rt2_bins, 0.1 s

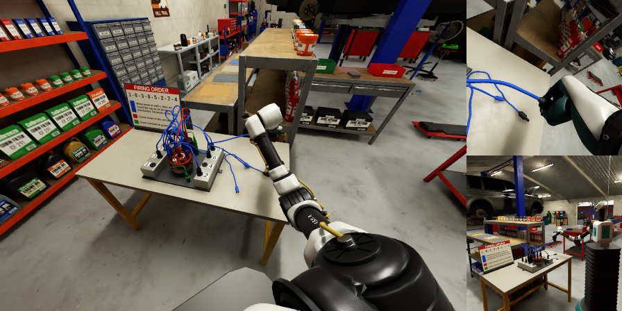R 520 -490 249, 1 0 -100, 59 -81 0, 0, tips 11 40 121, 18 47 121, 7 46 61, -11 44 56, -22 42 51. Base. Head -30 42. Camera 65 -48 725, 64 -37 -67, -50 -87 0

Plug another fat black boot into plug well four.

0 120 133 112 125 134 124 255 127 125 130 127 131 131 128 128 128 128 128 128 128 128 128 128 128 128 128 128
